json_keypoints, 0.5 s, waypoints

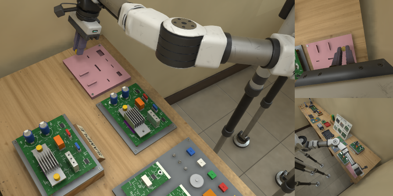R 585 -577 55, 34 -2 -94, -4 -100 0, 12. Base. Camera 902 83 758, -42 -42 -80, -77 64 7
{"arm": {"points": [544.0, -575.4, 167.9, 586.0, -561.2, 55.2, 584.6, -593.6, 55.3]}, "base": [0.0, 0.0, 0.000]}

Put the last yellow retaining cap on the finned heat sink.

{"arm": {"points": [548.9, -461.0, 203.5, 590.3, -452.7, 90.8, 589.5, -472.7, 90.8]}, "base": [0.0, 0.1, 0.000]}
